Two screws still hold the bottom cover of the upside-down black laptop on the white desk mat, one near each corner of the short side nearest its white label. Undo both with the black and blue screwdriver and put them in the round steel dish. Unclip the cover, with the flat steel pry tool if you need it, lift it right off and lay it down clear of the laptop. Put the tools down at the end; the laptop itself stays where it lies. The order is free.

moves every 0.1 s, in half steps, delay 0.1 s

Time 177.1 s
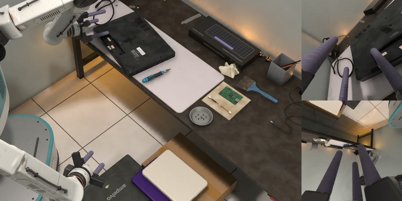C551 R459859467523557579430566473048e396737408 L455878666583518553539549422098e443782603

hold
hold
L499504502
hold
L500510500
L502520501
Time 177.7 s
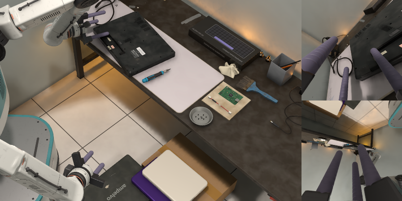C551 R459859467523557579430566473048e396737408 L455878666583518553540549423098e443783603

L501526503501502498500
L501524503
L500518500
hold
hold
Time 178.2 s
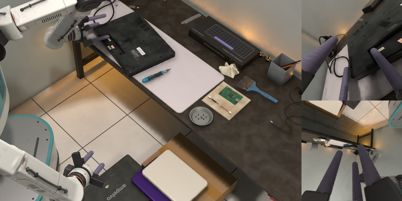C551 R459859467523557579430566473048e396737408 L455883666583517553539549423097e444789605

L499504502499500502460
L499504502499500502460
L497504501500500500460
L497504501500500500460
L499502502498500499490
